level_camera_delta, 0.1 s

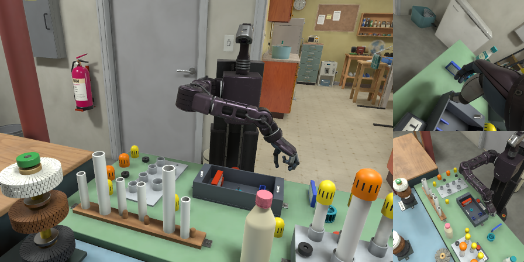R 328 456 826, 0 100 1, 96 0 -28, 30, tips 12 18 104, 20 61 105, 6 61 105, -8 34 55, -18 33 50. Base. Camera 1451, 1 37 93, 100 -3 0

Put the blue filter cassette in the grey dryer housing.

R553514476499500499501t500499500i500500500m500500500r500500500l500500500 B500500500
